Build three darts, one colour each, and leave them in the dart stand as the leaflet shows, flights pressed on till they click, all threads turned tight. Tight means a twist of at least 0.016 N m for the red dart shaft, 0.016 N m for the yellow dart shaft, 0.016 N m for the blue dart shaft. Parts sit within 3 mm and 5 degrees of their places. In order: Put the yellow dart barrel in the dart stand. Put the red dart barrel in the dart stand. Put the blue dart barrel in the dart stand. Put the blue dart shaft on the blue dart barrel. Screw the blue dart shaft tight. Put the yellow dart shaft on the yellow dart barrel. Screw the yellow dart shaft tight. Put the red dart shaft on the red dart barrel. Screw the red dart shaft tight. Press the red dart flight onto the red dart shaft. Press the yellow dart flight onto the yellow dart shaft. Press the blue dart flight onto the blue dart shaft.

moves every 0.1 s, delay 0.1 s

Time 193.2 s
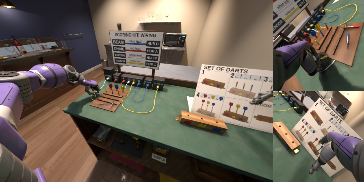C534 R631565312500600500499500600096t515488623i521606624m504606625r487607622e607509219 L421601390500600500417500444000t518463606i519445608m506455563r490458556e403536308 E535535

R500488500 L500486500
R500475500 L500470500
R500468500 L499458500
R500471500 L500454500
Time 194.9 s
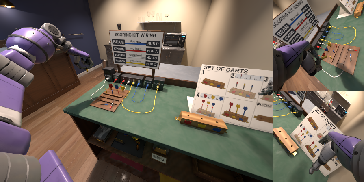C534 R630553312500600500499500600096t515488623i521606624m504606625r487607622e605504219 L421553390500600500417500444000t518463606i519445608m506455563r490457556e405526310 E535535

R472499468500506500500 L500499499
R472500468500506500500
R472500469500506500500
R472500469499506501500
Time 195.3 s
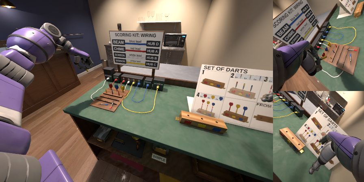C534 R620553300501600501507499600096t515488623i521606624m504606625r487607622e605497203 L421553390500600500417500444000t518463606i519445608m506455563r490457556e405526310 E535535

R472500469499506501500
R473500469499506501500
R473500470500506501500
R473500470499506500500
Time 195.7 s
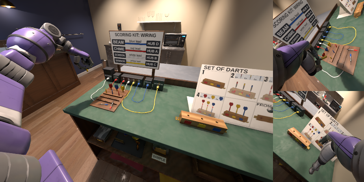C534 R608553286500600501517499599096t515488623i521606624m504606625r487607622e602492189 L421553390500600500417500444000t518463606i519445608m506455563r490457556e405526310 E535535

R473500469499506500500
R472500469499506500500
R472500469499506501500
R474500471499505501500
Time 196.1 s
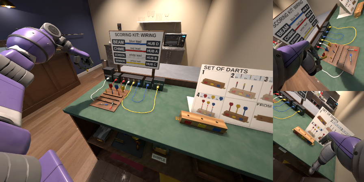C534 R596553273500600501526499597096t515488623i521606624m504606625r487607622e599491176 L421553390500600500417500444000t518463606i519445608m506455563r490457556e405526310 E535535

R484500481500503500500e493500484
R495500494e496497496
Re499498502
R500501501499500501500
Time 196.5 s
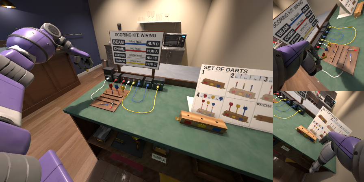C534 R589553265501600501530499595096t515488623i521606624m504606625r487607622e597492169 L421553390500600500417500444000t518463606i519445608m506455563r490457556e405526310 E535535

hold
hold
Lt500497499i502507495 B500500501
B500501510
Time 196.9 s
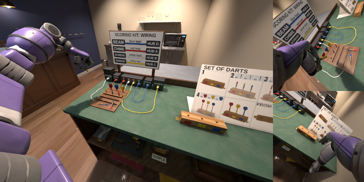C534 R589553265500600500530500595096t515488623i521606624m504606625r487607622e597492169 L421553390500600500417500444000t518463606i519445608m506455563r490457556e405526310 E535535

B499503527
B499505545
R499499500 B499507558
B499508563
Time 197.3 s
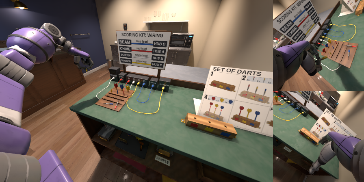C534 R589553266500600500530500595096t515488623i521606624m504606625r487607622e597492169 L421553390500600500417500444000t518463606i521446607m506455563r490457556e405526310 E535535

B498508561
B499506552
B499504536
B500502519
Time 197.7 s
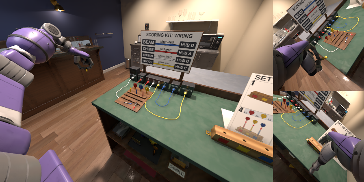C534 R589553265500600500530500595096t515488623i521606624m504606625r487607622e597491169 L421553390500600500417500444000t518464606i521446607m506455563r490457556e405526310 E535535

hold
hold
hold
hold
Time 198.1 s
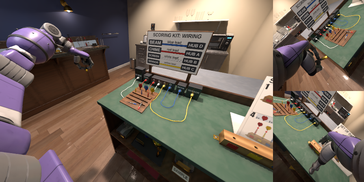C534 R589553265500600500530500595096t515488623i521606624m504606625r487607622e597491169 L421553390500600500417500444000t518464606i521446607m506455563r490457556e405526310 E535535

hold
hold
hold
R519503500 L515505491500499500500
R537507500500499500500 L531511482500497500500
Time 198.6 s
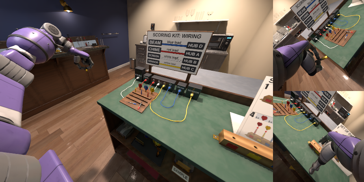C534 R589553265500600500530500595096t515488623i521606624m504606625r487607622e597492169 L421553390500600500417500444000t518464606i521446607m506455563r490457556e405526310 E535535

R545509499 L538513477500496500500
R545509499 L539513477500496499500
R546509499 L539514477500497499500
R545509500500499499500 L538514477500497499500
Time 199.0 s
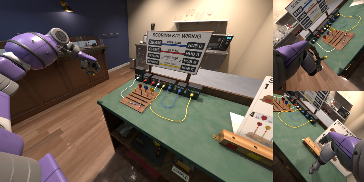C534 R606556265499600500529500596096t515488623i521606624m504606625r487607622e600499168 L435558381499600500420500440000t518464606i521446607m506455563r490457556e396530301 E535535

R545508500 L538514477499497499500t501496498i499506496
R545508500 L538514478499496499500
R546508500500499500500 L539514478500496500500
R545508500 L538513478500497500500
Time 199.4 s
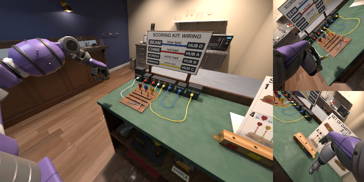C534 R626559265500600500528500596096t515488623i521606624m504606625r487607622e604504170 L452564372500600500423500436000t518464606i519446607m506455563r490457556e393531297 E535535

R545508499 L538513477500497499500
R545508499 L538513478500497499500
R545508500500499499500 L538514478500497500500
R542508500 L538513478500497500500
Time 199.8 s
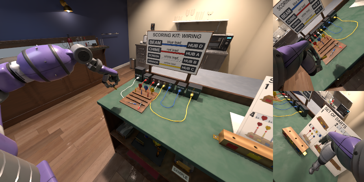C534 R645563265499600500527501596096t515488623i521606624m504606625r487607622e607507176 L468569362500600500426500432000t518464606i519446607m506455563r490457556e394531298 E535535

R527505500 L538514478500496499500
R510502500 L538513478499496499500
L537513477499497499500
L537513478500497500500e519499521
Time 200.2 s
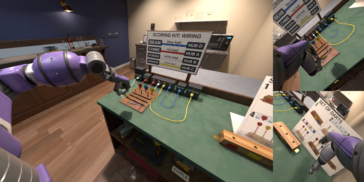C534 R657565265499600500526501596096t515488623i521606624m504606625r487607622e609509182 L484575353500600500430500429000t518464606i519446607m506455563r490457556e399532304 E535535

L538513478500497500500e524496523
L539513478500496500500e529499524
L538514478500496500500e531503524
L538514477500497500500e535502524
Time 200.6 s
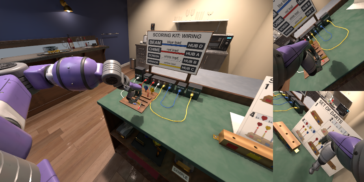C534 R657565265500600499527501596096t515488623i521606624m504606625r487607622e609509182 L500581343500600500434500425000t518464606i519446607m506455563r490457556e409531313 E535535

L538513478500497500500
L538513478500496500500
L538513478500496499500
L538513478500497499500
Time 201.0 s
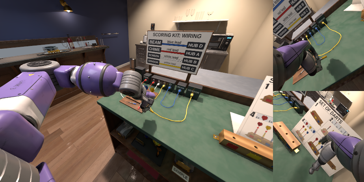C534 R657565265500600500527500596096t515488623i521606624m504606625r487607622e609509182 L516586334500600500438500422000t518464606i519446607m506455563r490457556e425533323 E535535

L538514477500497500500e551508513
L537513478500496500500e550505510
L537513478501496500500
L538514477500497500500
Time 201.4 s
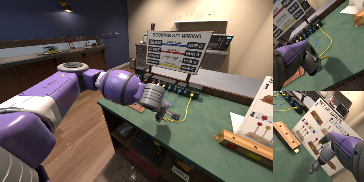C534 R657565265500600500527500596096t515488623i521606624m504606625r487607622e609509182 L532592324500600500442500419000t518464606i519446607m506455563r490457556e446536329 E535535

L538513478500497500500
L538513478500497500500
L538513478500497499500e548510491
L535512479500497499500e544508489
